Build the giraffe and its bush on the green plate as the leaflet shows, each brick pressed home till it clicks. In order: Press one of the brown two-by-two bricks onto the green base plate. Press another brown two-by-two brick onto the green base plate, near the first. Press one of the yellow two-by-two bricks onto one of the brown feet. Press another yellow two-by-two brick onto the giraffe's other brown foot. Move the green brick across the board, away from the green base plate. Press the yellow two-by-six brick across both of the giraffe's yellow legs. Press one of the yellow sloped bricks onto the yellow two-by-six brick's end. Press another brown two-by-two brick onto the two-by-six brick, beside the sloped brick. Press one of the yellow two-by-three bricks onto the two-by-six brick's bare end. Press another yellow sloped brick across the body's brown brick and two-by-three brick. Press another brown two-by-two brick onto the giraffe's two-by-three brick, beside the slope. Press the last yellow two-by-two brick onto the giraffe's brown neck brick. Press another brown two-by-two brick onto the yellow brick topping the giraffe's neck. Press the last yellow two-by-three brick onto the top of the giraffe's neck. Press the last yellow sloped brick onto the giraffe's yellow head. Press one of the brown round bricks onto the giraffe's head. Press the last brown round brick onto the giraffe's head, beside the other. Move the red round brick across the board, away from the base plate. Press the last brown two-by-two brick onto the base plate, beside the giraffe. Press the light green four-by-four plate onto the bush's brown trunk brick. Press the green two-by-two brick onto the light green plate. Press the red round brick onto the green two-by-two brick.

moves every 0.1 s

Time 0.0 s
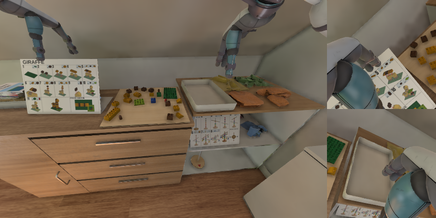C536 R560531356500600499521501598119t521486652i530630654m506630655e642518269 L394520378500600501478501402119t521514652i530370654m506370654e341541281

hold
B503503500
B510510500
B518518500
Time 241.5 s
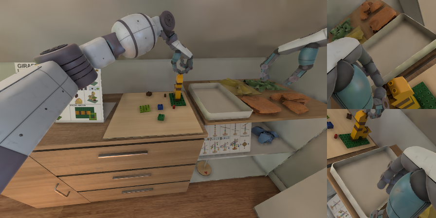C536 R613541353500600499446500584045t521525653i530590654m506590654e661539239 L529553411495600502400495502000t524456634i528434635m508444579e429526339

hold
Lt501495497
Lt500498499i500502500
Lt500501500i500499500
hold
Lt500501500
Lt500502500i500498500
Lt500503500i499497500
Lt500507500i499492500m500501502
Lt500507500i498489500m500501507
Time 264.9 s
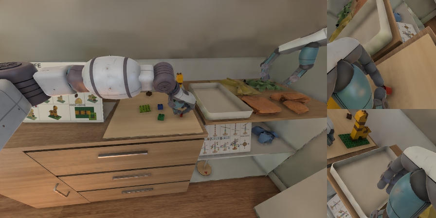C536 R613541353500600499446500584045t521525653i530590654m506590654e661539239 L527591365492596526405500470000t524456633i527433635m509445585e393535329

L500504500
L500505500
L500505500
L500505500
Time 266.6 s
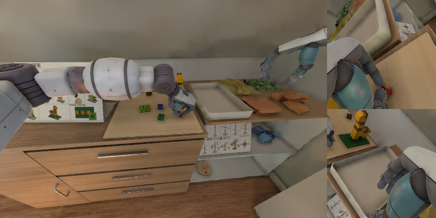C536 R613541353500600499447500584045t521525653i530590654m506590654e661539239 L527592365492596526405500470001t524459633i527429635m509446586e393536329

R467496517499507501500 L497486499t500506500i499492500m500500506
R455494523499509501500 L486479498499496500500t500502500
R451494525499510501500e484490533 L472476495498491499500t500499500m500500502
R450494524500510502500 L460475492497487498500
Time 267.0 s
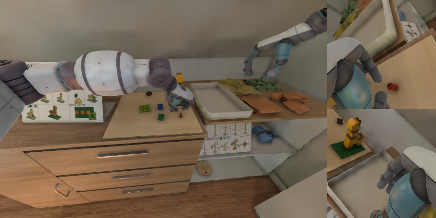C536 R596539362498600498457501590045t521525653i530590654m506590654e655536251 L521585364491597524407500464010t524464633i526421636m509446592e388533326

R451493523500510502500 L452477490496484498500e463489476
R451496524500510502500 L448480489495483498500m500500501e460490472
R451497525500510502500 L448481490495483498500e460493470
R451497525500510502500 L447481490496482498500e461495468
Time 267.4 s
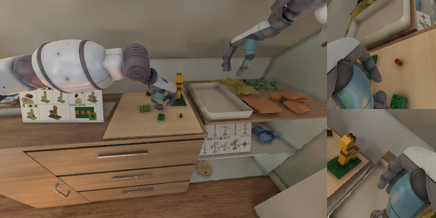C536 R576537373494600497471501596045t521525653i530590654m506590654e647533266 L501576360490598516418501443009t524463633i526421636m509446593e371529315

R451497525500510502500 L447481489496482498500e462495466
R451497525501510502500 L447481489496483498500e465496465
R451499524501511502500 L447482489496483498500e466499463
R452500525501511502500 L446482489497482497500e467500460
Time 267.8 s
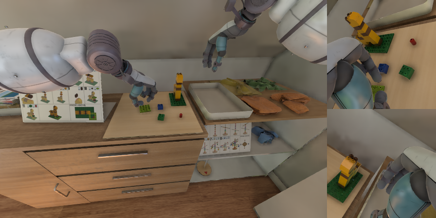C536 R555536384491600498486501599045t521525653i530590654m506590654e634529281 L478568355491599509434501424009t524463633i526421636m509446593e355528300

R451501525501510501500 L446483489497482497500
R451503525501510501500 L446482489497483497500
R451506524501510502500e463494528 L446482489497483497500
R453511524501510502500e463496526 L447482489497483497500
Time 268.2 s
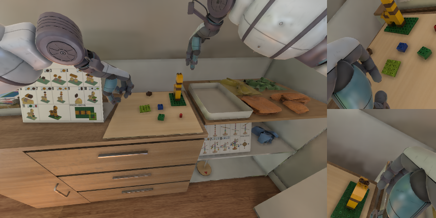C536 R535537394489599499501501600045t521525653i530590654m506590654e619526294 L456560350495600503456501410009t524463633i526421636m509446593e342530282

R454514523501510502500e461498525 L449483489498483497500e479505458
R455520523501510502500e462503523 L455485491498485497500
R456522522501510502500e462505521 L463487493499488497500
R458529521501510502500e462509520 L478493496499493499500
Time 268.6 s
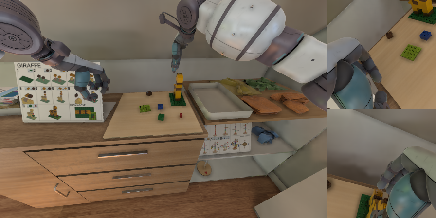C536 R516544404486599502516501599045t521525653i530590654m506590654e602526304 L437554346500600501476501403009t524463633i526421636m509446593e334533266

R460532521501510502500e461510519 L492497499
R462536520501510502500e463512516
R464539519501510502500e463515515
R465539518502511502500e465516512
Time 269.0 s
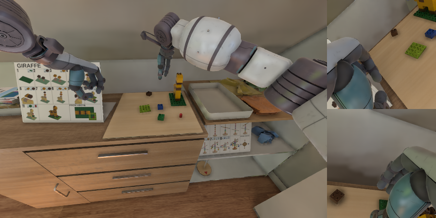C536 R499559413483599504530501595045t521525653i530590654m506590654e586531311 L435553346500600500478500402009t524463633i526421636m509446593e333533264

R465540517502511502500
R466539517502510501500
R468539516501509501500
R473535514501508501500
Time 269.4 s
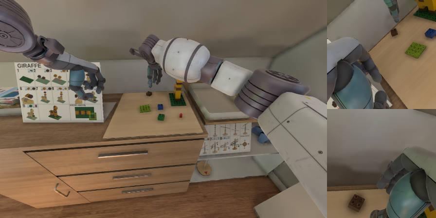C536 R485575420482598508544501590045t521525653i530590654m506590654e570539316 L435554346500600500478500402009t524463633i526421636m509446593e333533265

R479529510501507501500e474511503
R488517506
hold
hold
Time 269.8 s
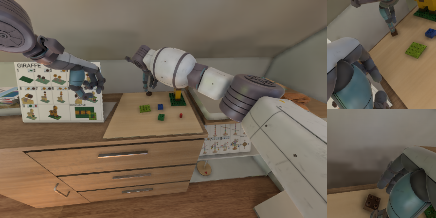C536 R479583423482598510549500587045t521525653i530590654m506590654e562541317 L435554346500600500478500402009t524463633i526421636m509446593e333533264

hold
R498508505e497497500
R496515510500499500500e492494501
R496518509500498501500e493499502
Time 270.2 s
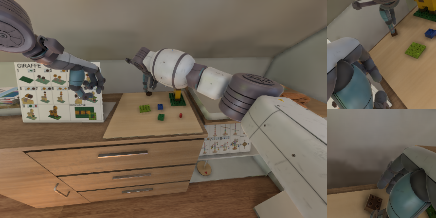C536 R478586425482598510549500587045t521525653i530590654m506590654e560540317 L435553346500600500478500402009t524463633i526421636m509446593e333533265

R498516505
R500516502
R501512500501500500500
R500508500
